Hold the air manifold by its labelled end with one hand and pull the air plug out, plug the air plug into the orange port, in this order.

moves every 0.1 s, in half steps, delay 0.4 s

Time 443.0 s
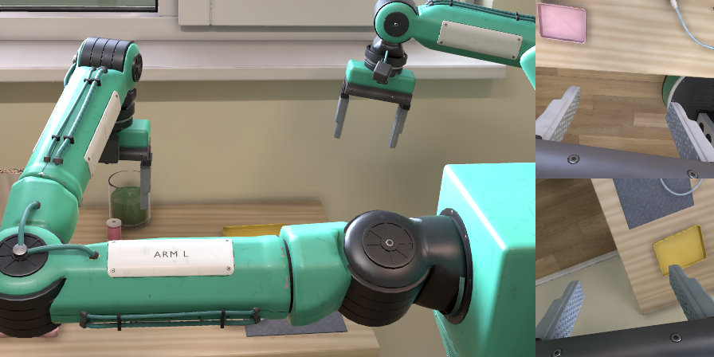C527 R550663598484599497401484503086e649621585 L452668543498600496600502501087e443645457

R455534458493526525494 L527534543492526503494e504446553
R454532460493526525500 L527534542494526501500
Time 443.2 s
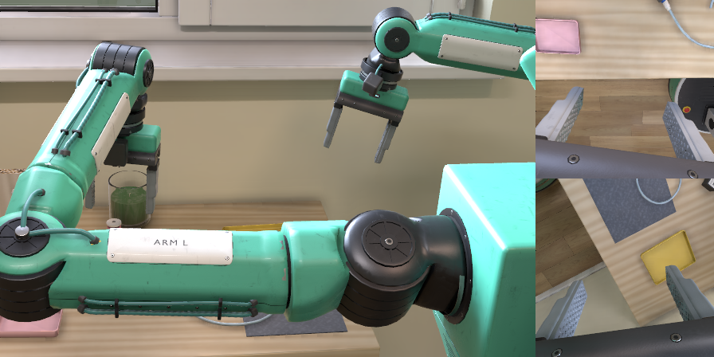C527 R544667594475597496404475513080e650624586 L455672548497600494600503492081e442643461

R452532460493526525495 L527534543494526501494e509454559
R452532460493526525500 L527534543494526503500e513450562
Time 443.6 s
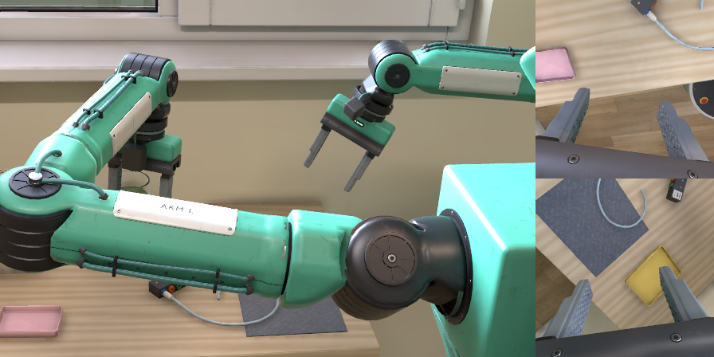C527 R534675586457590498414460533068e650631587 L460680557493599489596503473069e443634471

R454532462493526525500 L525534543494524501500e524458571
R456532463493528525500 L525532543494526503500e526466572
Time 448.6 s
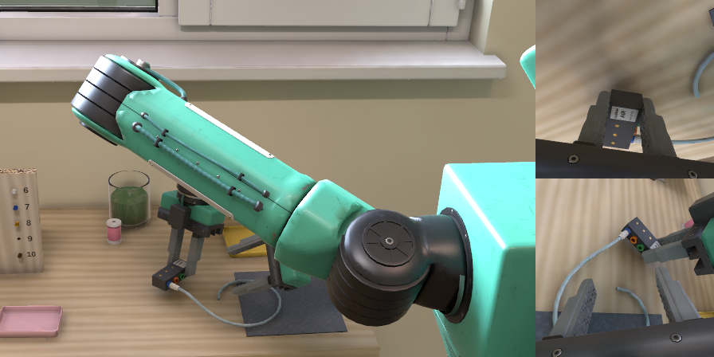C527 R497710564421556526481438577060e629703563 L474721582486596477584500446029e460617520

L503494492500466500500
L503494492500464500500
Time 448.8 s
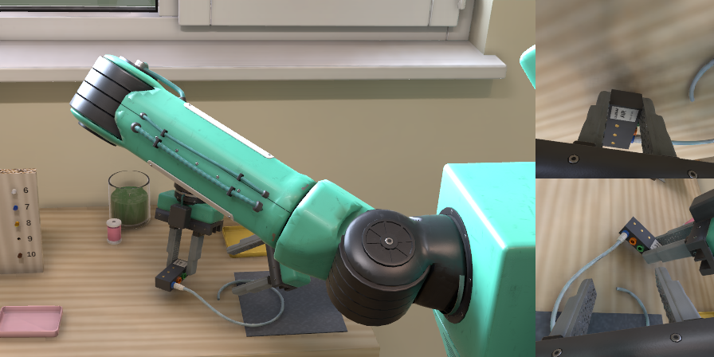C527 R497710564421556526481438577060e629703563 L474721581489596475591500458029e459617519

L505492491500464500500
L505492491500466500500e500494496
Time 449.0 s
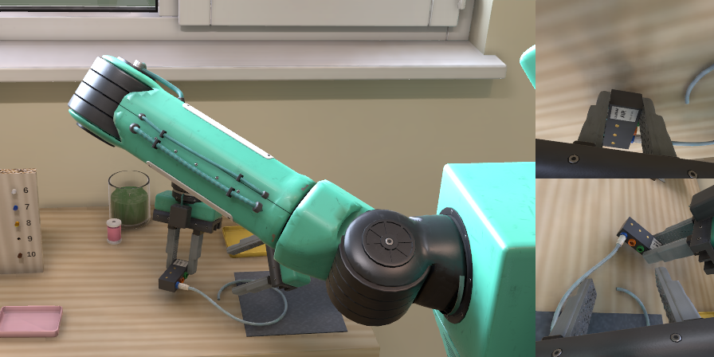C527 R497710564421556526481438577060e629703563 L475720580492596474595499470029e459616519

L505492493500468500500e508486503
L503492494500472500500e506490503
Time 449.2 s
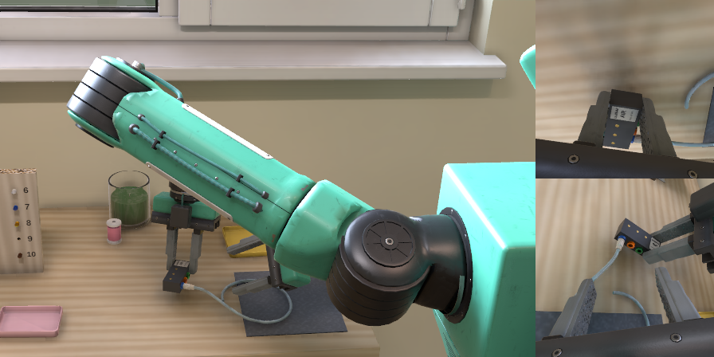C527 R497710564421556526481438577060e629703563 L475720579496596473598499482029e458617518

L503494494500476500500e500498500
L503496494500482500500
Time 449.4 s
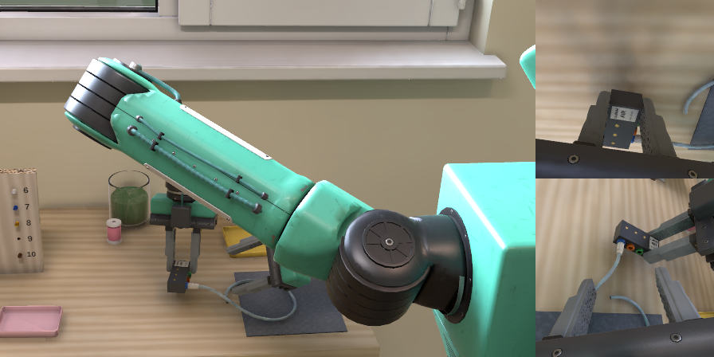C527 R497710564421556526481438577060e629703563 L475720579500596472600499496029e458617517

R502498498 L502496496500490500500
hold
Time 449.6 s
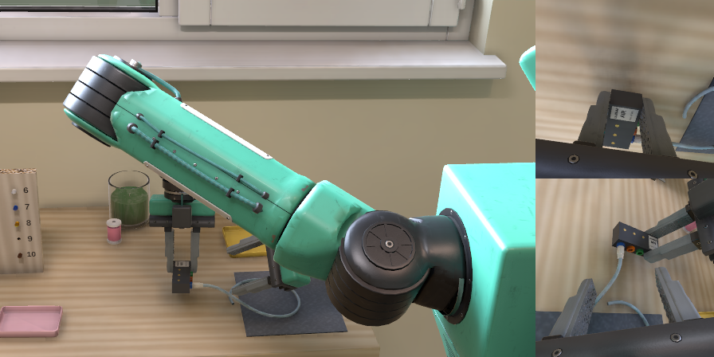C527 R497710564421556526481438577060e629703563 L475719578503596472600499508029e458615516

L502496498500498500500
hold
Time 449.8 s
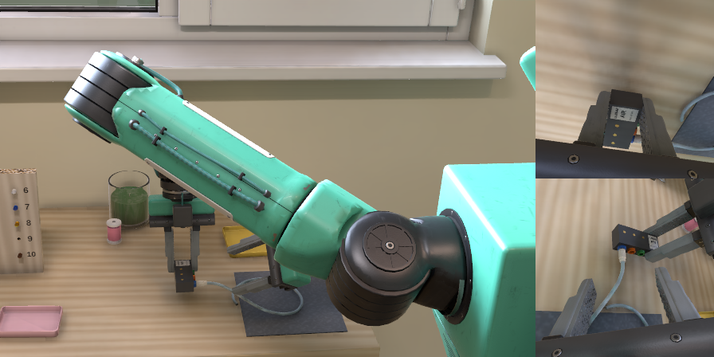C527 R497710564421556526481438577060e629703563 L476719578505596473599499515029e458614516

hold
R496504502502500500487
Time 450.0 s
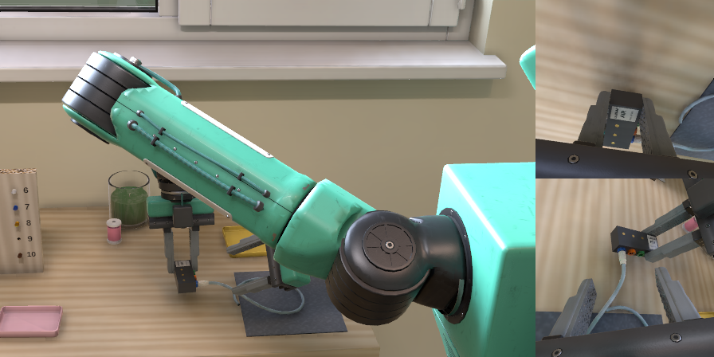C527 R497710564421556526481438577060e629703563 L476719577507596473598499521029e458614515

R485514506502500500473e484516480 L502498498
R473526511e473534457
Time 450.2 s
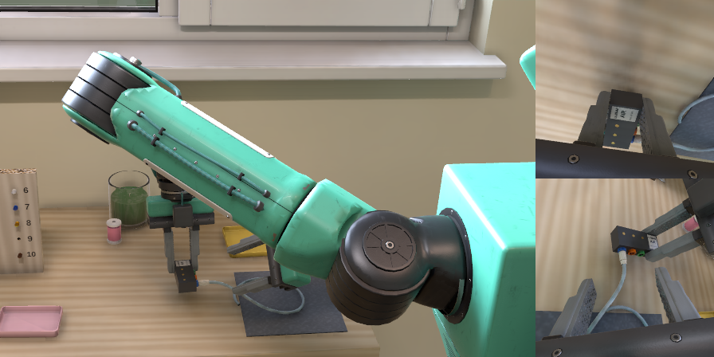C527 R497710564421556526481438577060e629703563 L476718577508596473597499522029e458614515

R462534514502500500487e467528456
R462534514e467506474
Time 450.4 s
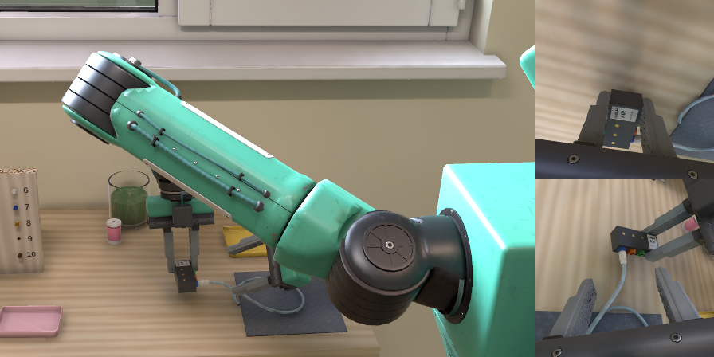C527 R497710564421556526481438576060e629703563 L476718577508596473597499522029e458614515

R467526510e472486497
R473518507e479476508
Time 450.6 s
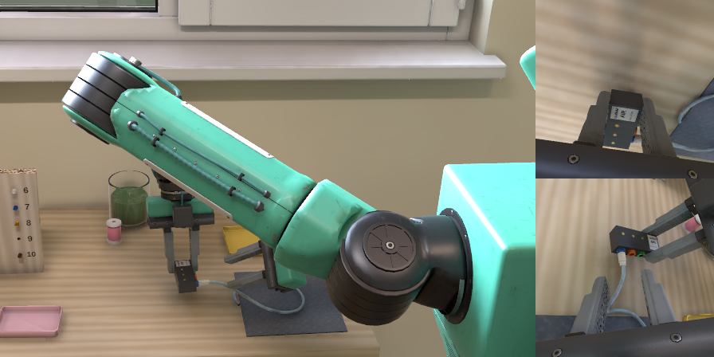C527 R496711565421556526481438576033e628705561 L476719577507596473597499522029e458614515

R481510504e483478508
R492504503e491486505
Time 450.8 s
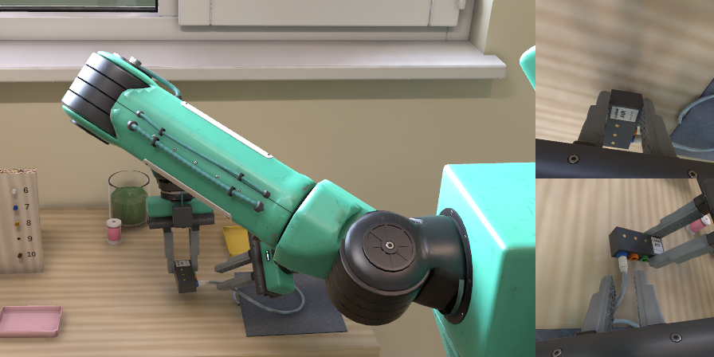C527 R490716567421556526481437576020e624708556 L476719577507596473597499522029e458614515

hold
hold
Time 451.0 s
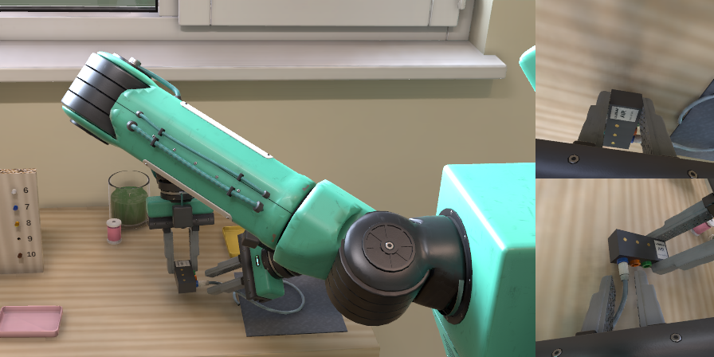C527 R487719568421556527481437575020e622707555 L476719577507596473597499522029e458614515

R502498498500500500491
R502498498
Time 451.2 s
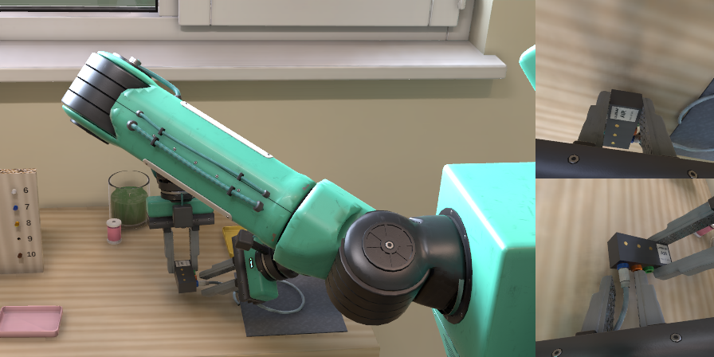C527 R485720568421556527481437576020e620705556 L476719577507596473597499522029e458614515

hold
hold
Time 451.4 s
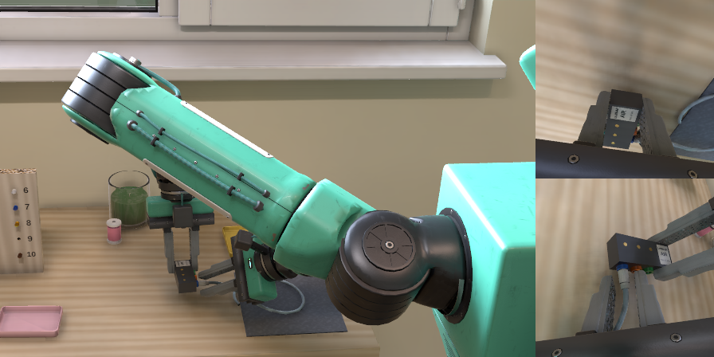C527 R485720569421555527481437575020e620704556 L476719577507596473597499522029e458614515

R502496498500500500489
hold
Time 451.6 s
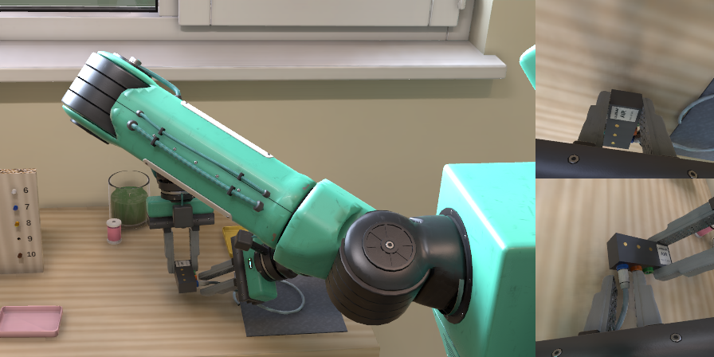C527 R485720569421555527481437576011e620704556 L476719577507596473597499522029e458614515

hold
hold
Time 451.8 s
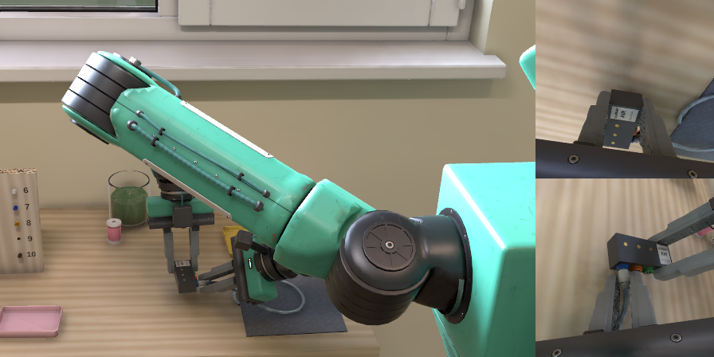C527 R485720569421556527481437576011e620704556 L476719577508596473597499522029e458614515

R508498499
R514498502e507516491
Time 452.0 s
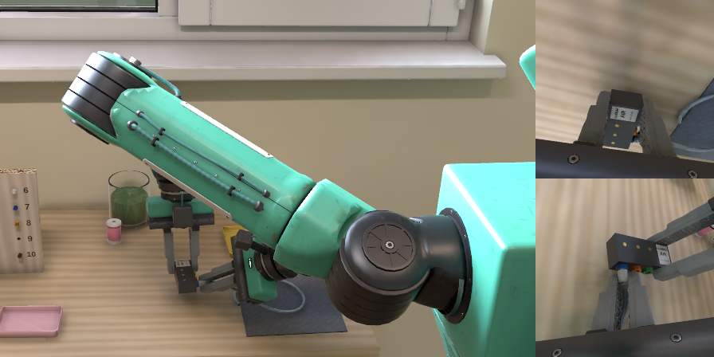C527 R485720569421556527481437576008e620704556 L476719577508596473597499522029e458614515

R520498502e512524487
R524498505e515522490
R524498505e516514498
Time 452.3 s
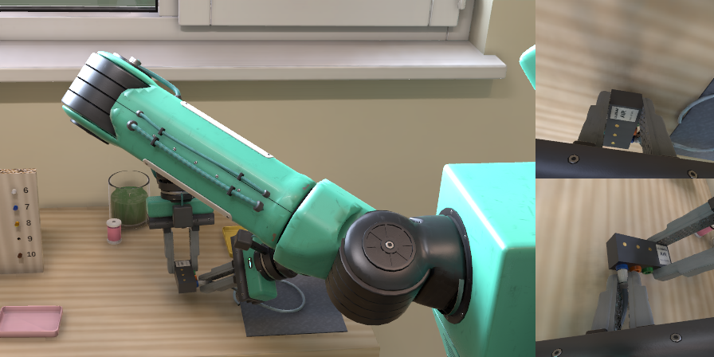C527 R485720569421556527481437576008e620704556 L476719577508596473597498522029e458614515

R518498504e514506504
R511498507e505500505
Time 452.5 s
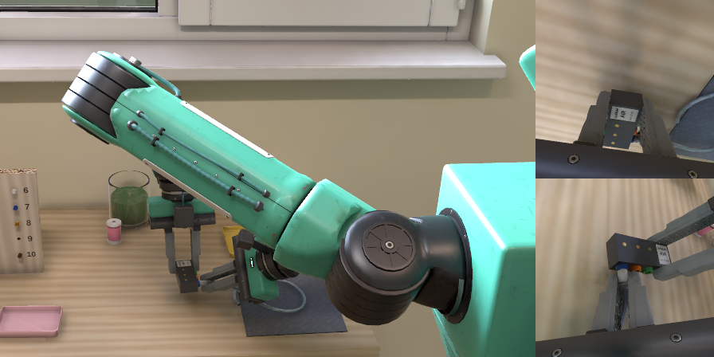C527 R485720569421556526481437576008e620705556 L476719577508596473597498523029e458614515

R502498514e500494504
R494498515e494490503
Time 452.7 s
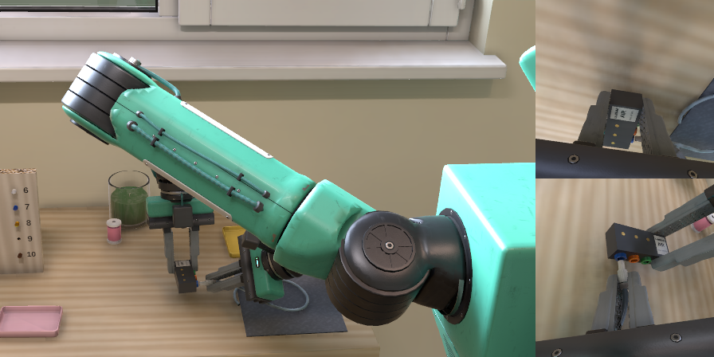C527 R488720569421556527481437576008e622708555 L476719577508596473597499522029e458614515

R490498513e488488503
R489496505e486490500
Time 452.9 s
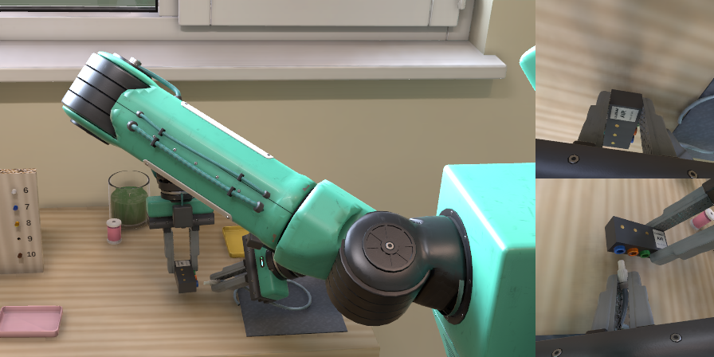C527 R490720570421556527481437576008e623709555 L476719577507596473597499522029e458614515

R490496499e486494498
R494496497e490496497
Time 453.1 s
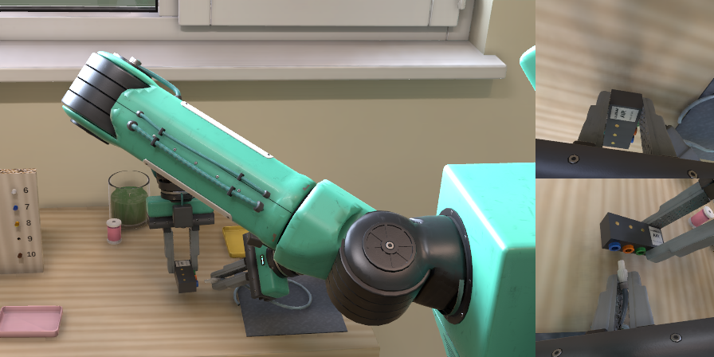C527 R489720572421556527481437576008e624708555 L476719577507596473597499522029e458614515

Re496498498
hold
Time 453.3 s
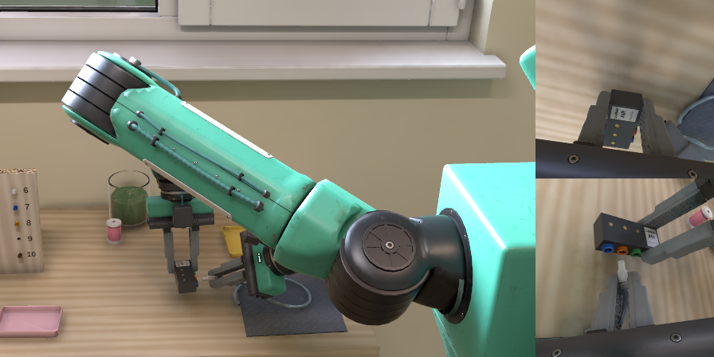C527 R488720573421556527481437576008e623707556 L476719577508596473597499522029e458614515

hold
R500498498
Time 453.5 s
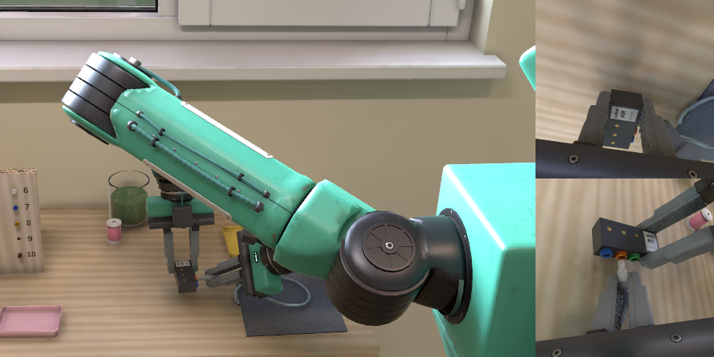C527 R487720573421556527481437576008e621707556 L476719577507596473597499522029e458614515

R496500496
R493498495e492490503
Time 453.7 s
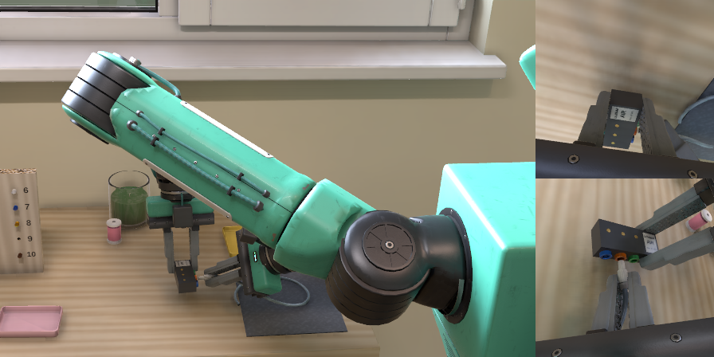C527 R487720573421556527481437576008e621706555 L476719577508596473597499522029e458614515

R492498497e491484509
Re493488507
R500498498
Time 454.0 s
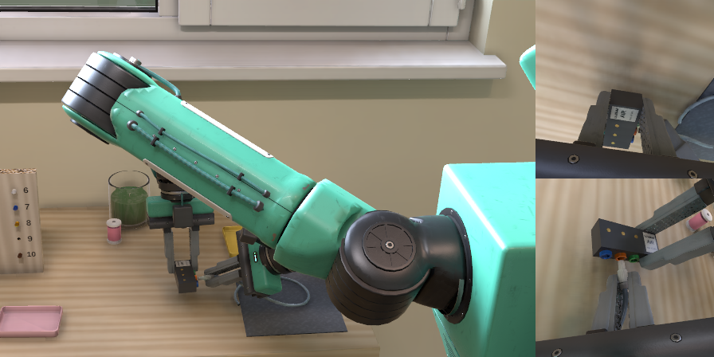C527 R487720573421556527481437576008e621706555 L476719577508596473597499522029e458614515

hold
hold
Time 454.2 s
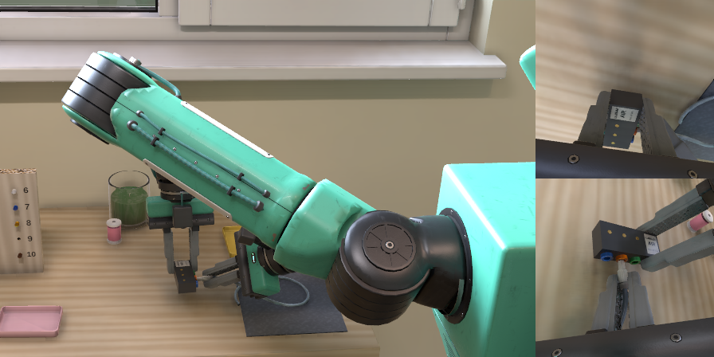C527 R486720573421555527481437576008e620706555 L475719577507596473598499522029e458614515

R498498496e495490505 L504496498
R495498495e493484509 L506496499500498498500
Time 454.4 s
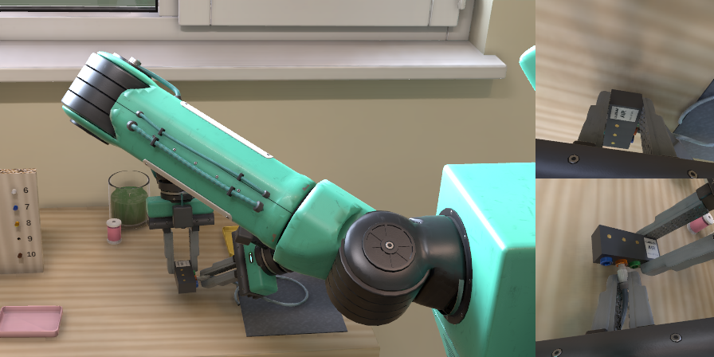C527 R485720573421556527481437576008e620705556 L476719577507596473597499522029e458614515

Re493488505 L508496501500496498500
R496498498500498502500 L512496501500496498500
R495498495 L518494502500494496500
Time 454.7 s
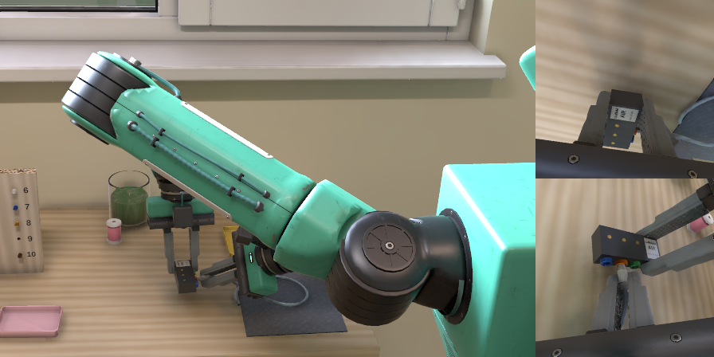C527 R485720573421555527481437576008e620705556 L476719577507596473597499522029e458614515

L520494502501492494500
R491496493 L520494502
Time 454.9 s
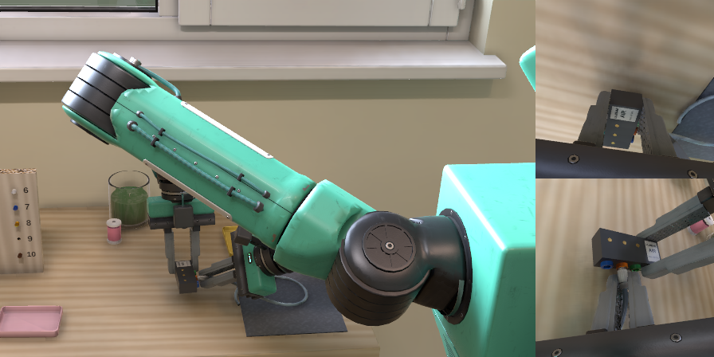C527 R484720573421555527482437576008e619703557 L476719577508596473597498523029e458614515

hold
L512496499498496496500
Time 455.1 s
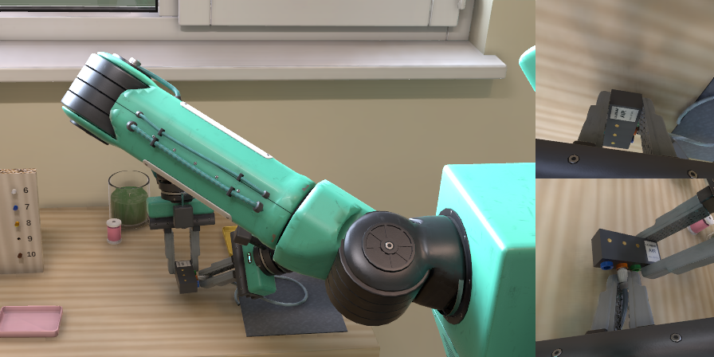C527 R484720573421555527482437576008e620703558 L476719577508596473597499523029e458614515

R491498493 L504496498498498498500
R493498495 L500496498500502500500
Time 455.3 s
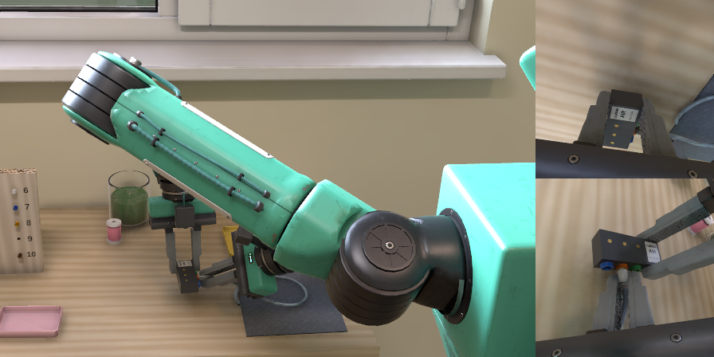C527 R485720573421555527482437576008e620703558 L477719578508596474597498524029e458614515

R496498496500500500500 L496494496500502500500
L496494496500502500500
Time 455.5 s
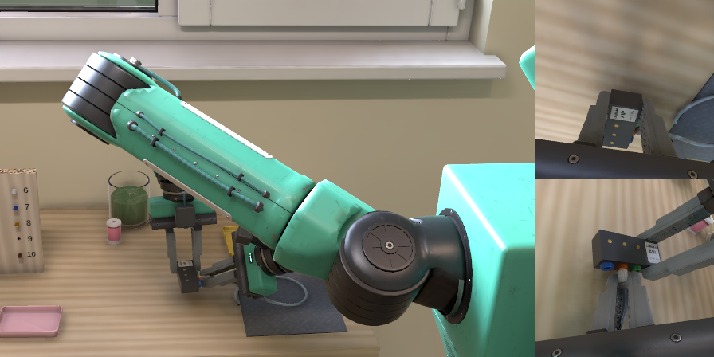C527 R485720573421555527482437576008e620703558 L477719578509596474597498524029e458614515

R502498498 L498496498
hold
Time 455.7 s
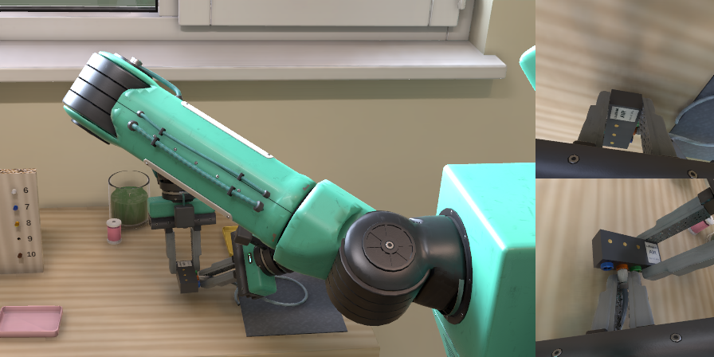C527 R484720573421555527482437576008e620703557 L476719577508596473597498524029e458614516

hold
hold
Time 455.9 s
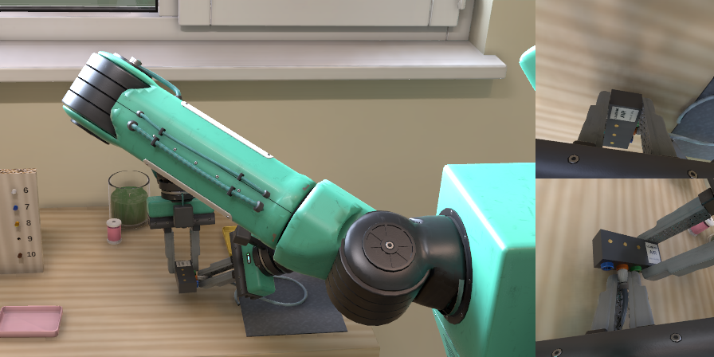C527 R484720573421555527482437576008e619703557 L476719577508596473597499523029e458614515

R500498498502500500514
hold
R502498498500500500500 L502496498
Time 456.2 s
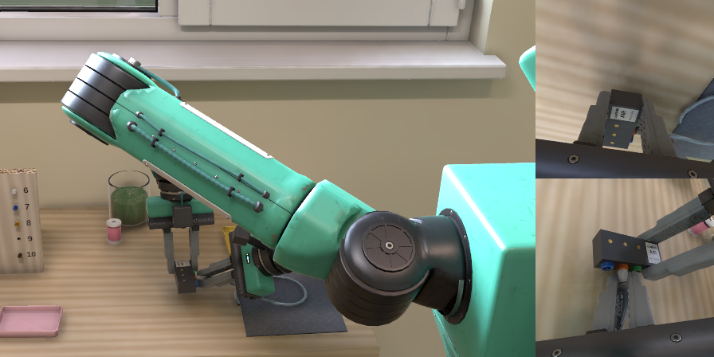C527 R484720572421555527482437576008e619703557 L476719577508596473597498523029e458614515

hold
R502496498500500500507
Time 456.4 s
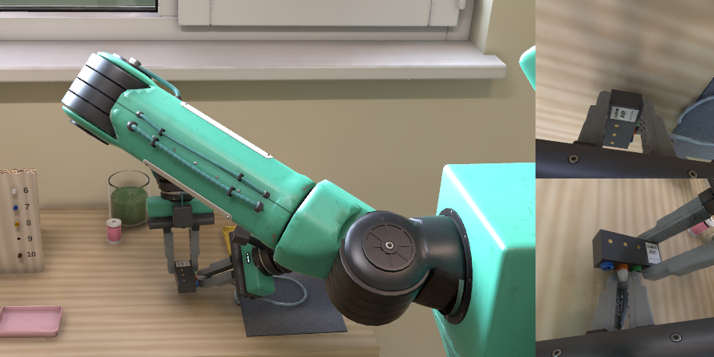C527 R484720572421555527482437576008e619703557 L476719577508596473597498523029e458614515

R506492497
R513486495500500500507e506508497
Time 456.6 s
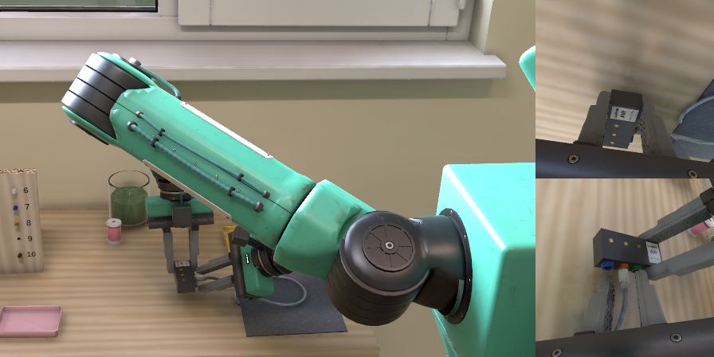C527 R483720572421555527482437575022e619703557 L475719577508596473597498522029e458614515

R525478493
R536470488500500500507
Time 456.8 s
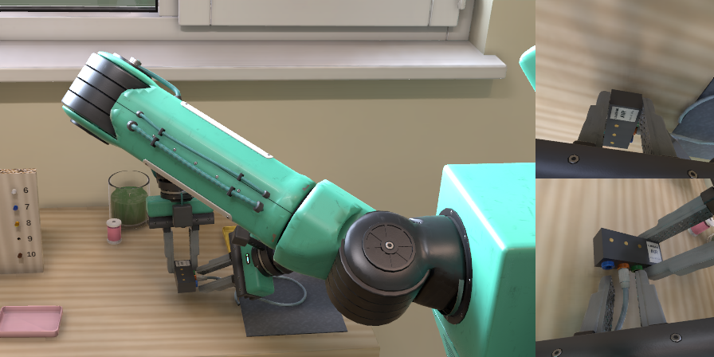C527 R484721573421555527482437576029e619703557 L476718577508596473597498522029e458614515

R540468489e524516501
R536470488500500500507e520524488
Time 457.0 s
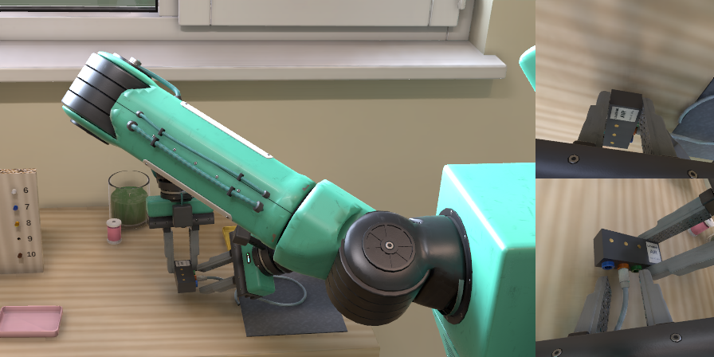C527 R484720572421555527482437575036e619703557 L476719577508596473598498522029e458614515

R527476491e513518489
R519484494e508508497
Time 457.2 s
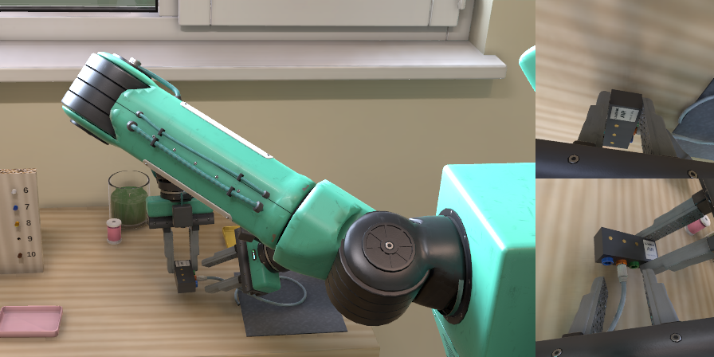C527 R486718572421556527481437576036e621704557 L476719577508596473598498522029e458614515

Re504502502
hold
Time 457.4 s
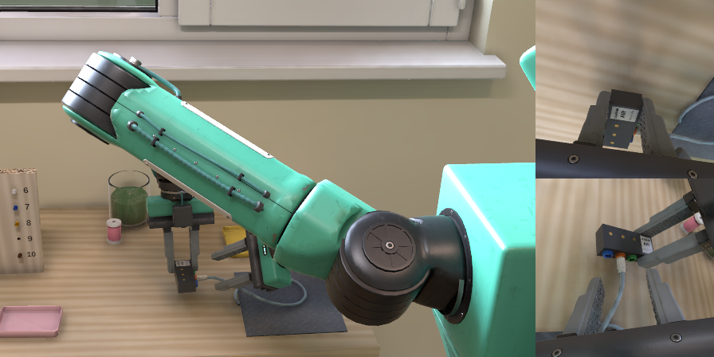C527 R491714570421555527481437575050e624706557 L476718577508596473597498522029e458614515

hold
hold
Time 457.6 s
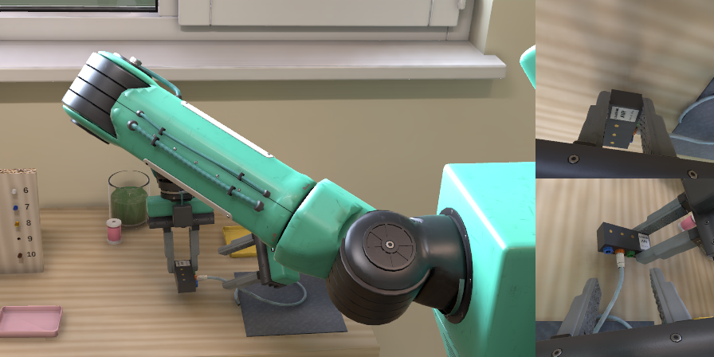C527 R493712569421556527481437575050e625708556 L476718577508596473597498522029e458614515

R506488497 L502498498500504500500
R515476494 L502498500500508500500
